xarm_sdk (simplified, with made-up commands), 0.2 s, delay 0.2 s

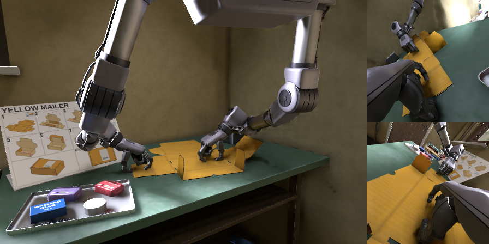R 350 -50 773, 0 12 -99, 1 99 12, 26, tips 17 18 107, 23 75 110, 5 44 74, -11 40 66, -27 38 59. L 355 244 771, -1 -12 -99, 2 99 -12, 26, tips 16 -18 108, 23 -75 109, 5 -44 74, -11 -40 66, -27 -38 59. Base. Camera -532 334 1109, 94 -29 -17, -30 -95 -3
right.set_servo_cartesian([350.2, -49.8, 772.7, 173.0, -0.1, 179.3])
right.set_gripper_position(230)
right.move_thumb(16.6, 18.2, 107.1)
right.move_index(23.4, 74.6, 109.5)
right.move_middle(5.0, 43.7, 73.9)
right.move_ring(-11.3, 40.0, 66.0)
right.move_little(-27.0, 37.6, 59.5)
left.set_servo_cartesian([354.9, 244.3, 771.0, -173.0, -0.2, 178.8])
left.set_gripper_position(232)
left.move_thumb(15.7, -18.2, 108.5)
left.move_index(23.5, -74.9, 109.5)
left.move_middle(5.0, -43.9, 74.1)
left.move_ring(-11.3, -39.9, 65.7)
left.move_little(-27.1, -37.7, 59.3)
base.move(0.0, 0.0, 0.0)

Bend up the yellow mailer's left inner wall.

right.set_servo_cartesian([349.5, -48.4, 767.7, 173.0, 0.0, 179.3])
right.set_gripper_position(233)
right.move_thumb(15.4, 17.7, 108.3)
right.move_index(23.3, 74.6, 109.5)
right.move_middle(5.0, 43.7, 73.4)
right.move_ring(-11.5, 39.9, 66.1)
right.move_little(-27.2, 37.3, 58.8)
left.set_servo_cartesian([354.2, 234.2, 768.8, -172.8, 0.1, 178.9])
left.move_thumb(15.8, -18.1, 108.5)
left.move_index(23.9, -74.1, 109.4)
left.move_middle(5.0, -43.9, 73.5)
left.move_ring(-11.4, -39.9, 65.4)
left.move_little(-27.1, -37.5, 59.0)
base.move(-0.1, 0.0, 0.0)
